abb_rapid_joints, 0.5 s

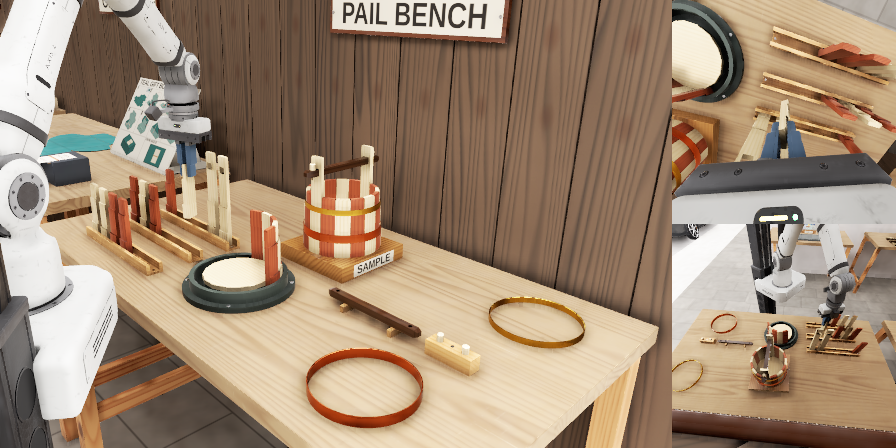R joints 24 29 103 0 48 9, 544 -217 191, 1 -1 -100, 55 84 0, 9. Torso joints 506. Base. Camera -790 -354 547, 93 -14 -35, -15 -99 1
MoveAbsJ [24.1,28.5,102.7,-0.1,48.0,9.2], vmax, fine, tool0;
g_MoveTo 8.9;
Set_torso [506.3];
Set_base [0.0,0.0,0.0];

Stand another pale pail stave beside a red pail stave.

MoveAbsJ [38.4,24.3,113.5,0.1,41.7,46.5], vmax, fine, tool0;
g_MoveTo 0.0;
Set_base [0.1,0.0,0.0];
